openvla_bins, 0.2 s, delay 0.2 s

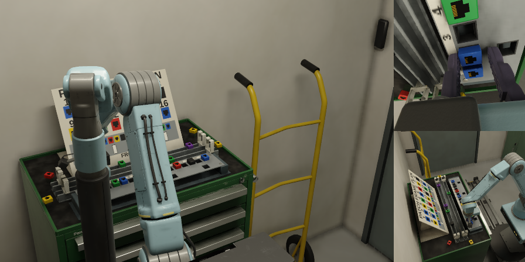R -306 158 1490, -1 89 46, 50 40 -77, 33. Base. Camera 886, 1 -89 -46

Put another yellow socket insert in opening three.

128 126 127 128 128 128 116 128 128 128
